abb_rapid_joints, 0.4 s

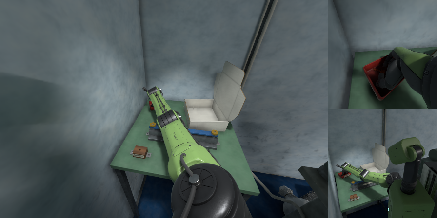R joints 56 46 31 -60 74, 573 -718 10, 41 -5 -91, -16 -99 -2, 12, tips 18 27 106, 17 66 108, 6 43 72, -10 40 64. Torso joints 565. Base. Head -58 34. Camera 97 -76 519, 44 -70 -56, -85 -53 0
MoveAbsJ [56.5,46.4,30.6,-60.0,74.1], vmax, fine, tool0;
g_MoveTo 12.2;
Set_thumb [17.8,27.5,106.1];
Set_index [17.3,66.1,108.0];
Set_middle [6.2,43.3,72.3];
Set_ring [-10.1,40.3,64.0];
Set_torso [565.4];
Set_base [0.0,0.0,0.0];
Set_head [-58.1,34.4];

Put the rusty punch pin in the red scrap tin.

MoveAbsJ [54.2,48.8,46.7,-75.2,74.4], vmax, fine, tool0;
g_MoveTo 12.8;
Set_thumb [17.8,27.5,106.7];
Set_index [17.2,66.4,107.6];
Set_middle [6.2,43.2,73.7];
Set_ring [-10.1,40.4,65.2];
Set_head [-58.0,34.4];
